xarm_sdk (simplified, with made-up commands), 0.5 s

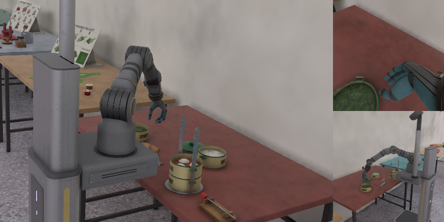R 464 412 862, -29 30 -91, 89 -27 -37, 22, tips 13 22 104, 18 57 105, 3 56 105. Base. Camera -661 -1362 1589, 53 79 -31, 84 -53 8
arm.set_servo_cartesian([463.6, 412.0, 861.9, -157.7, -10.8, 69.0])
arm.set_gripper_position(234)
arm.move_thumb(12.8, 21.8, 104.2)
arm.move_index(17.6, 57.0, 104.8)
arm.move_middle(3.3, 56.2, 105.4)
base.move(0.0, 0.0, 0.0)

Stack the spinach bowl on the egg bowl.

arm.set_servo_cartesian([452.4, 436.0, 850.2, -158.1, -12.9, 67.0])
arm.set_gripper_position(231)
arm.move_thumb(12.8, 22.5, 104.2)
arm.move_index(18.0, 56.3, 105.0)
arm.move_middle(3.3, 55.5, 104.8)
base.move(0.0, 0.1, 0.0)
